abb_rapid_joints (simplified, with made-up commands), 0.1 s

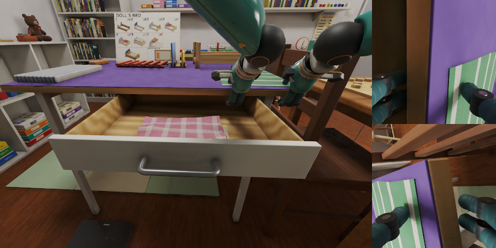R joints 96 68 -88 96 25 -54 -85, 704 -302 765, 77 -17 -61, -60 12 -79, 53, tips 0 -36 146, 12 34 147, -12 34 146. L joints 122 4 -118 51 -125 52 105, 708 -123 764, 80 1 -60, 60 1 80, 54, tips 0 37 146, 12 -34 147, -12 -34 147. Torso joints 368. Base. Head 3 29. Camera 184 5 917, 88 4 -48, 5 -100 0
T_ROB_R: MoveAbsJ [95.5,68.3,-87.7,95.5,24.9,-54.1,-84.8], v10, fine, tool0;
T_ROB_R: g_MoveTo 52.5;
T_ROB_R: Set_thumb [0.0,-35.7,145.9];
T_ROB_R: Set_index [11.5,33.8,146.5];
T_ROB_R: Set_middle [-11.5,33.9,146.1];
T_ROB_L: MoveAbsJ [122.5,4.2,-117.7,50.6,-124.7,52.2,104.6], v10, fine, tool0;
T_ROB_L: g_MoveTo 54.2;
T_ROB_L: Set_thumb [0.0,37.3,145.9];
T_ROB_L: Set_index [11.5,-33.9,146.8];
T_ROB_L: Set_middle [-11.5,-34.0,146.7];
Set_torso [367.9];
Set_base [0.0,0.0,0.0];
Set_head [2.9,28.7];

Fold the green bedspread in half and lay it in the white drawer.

T_ROB_R: MoveAbsJ [95.2,69.1,-87.7,97.1,24.5,-54.7,-84.3], v80, fine, tool0;
T_ROB_R: g_MoveTo 49.5;
T_ROB_R: Set_thumb [0.0,-32.7,145.6];
T_ROB_R: Set_index [11.5,33.9,146.4];
T_ROB_R: Set_middle [-11.5,34.0,146.1];
T_ROB_L: MoveAbsJ [123.1,4.8,-117.7,53.5,-125.2,53.3,106.5], v150, fine, tool0;
T_ROB_L: g_MoveTo 39.2;
T_ROB_L: Set_thumb [0.0,31.8,144.9];
T_ROB_L: Set_index [11.5,-34.0,146.7];
T_ROB_L: Set_middle [-11.5,-34.1,146.7];
Set_base [0.0,-0.1,0.0];
Set_head [2.9,28.5];
